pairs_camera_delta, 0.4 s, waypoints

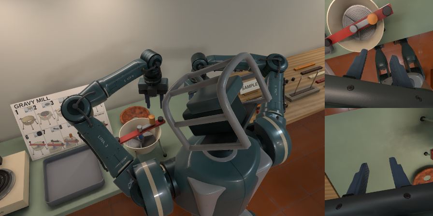R 157 -32 1050, 4 74 67, -89 33 -31, 40. L -30 -12 925, 5 76 65, 99 2 -10, 44. Base. Camera 925, -4 -76 -65

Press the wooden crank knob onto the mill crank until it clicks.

done
